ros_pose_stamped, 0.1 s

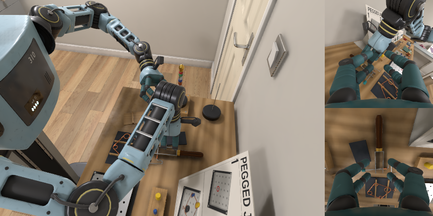R 492 -26 98, 5 0 -100, -12 -99 -1, 38, tips 18 -27 130, 19 27 131, -19 27 131, -19 -27 131. L 452 68 194, 29 -93 -23, -84 -36 40, 24, tips 18 20 131, 19 -20 131, -19 -20 131, -19 20 131. Base. Camera 457 -400 699, 1 65 -76, 100 0 1
right_pose: {position: {x: 0.4916, y: -0.0255, z: 0.0978}, orientation: {x: -0.998, y: 0.061, z: -0.024, w: 0.002}}
right_gripper: {position: 0.0377}
right_thumb: {thumb_x: 0.0182, thumb_y: -0.0270, thumb_z: 0.1305}
right_index: {index_x: 0.0186, index_y: 0.0270, index_z: 0.1309}
right_middle: {middle_x: -0.0186, middle_y: 0.0270, middle_z: 0.1309}
right_ring: {ring_x: -0.0186, ring_y: -0.0274, ring_z: 0.1306}
left_pose: {position: {x: 0.4521, y: 0.0684, z: 0.1944}, orientation: {x: 0.716, y: -0.319, z: 0.412, w: 0.465}}
left_gripper: {position: 0.0243}
left_thumb: {thumb_x: 0.0185, thumb_y: 0.0202, thumb_z: 0.1315}
left_index: {index_x: 0.0186, index_y: -0.0203, index_z: 0.1311}
left_middle: {middle_x: -0.0186, middle_y: -0.0200, middle_z: 0.1306}
left_ring: {ring_x: -0.0186, ring_y: 0.0195, ring_z: 0.1306}
base: {forward: 0.0000, left: 0.0000, turn_left: 0.000}

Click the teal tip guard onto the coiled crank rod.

finished: true
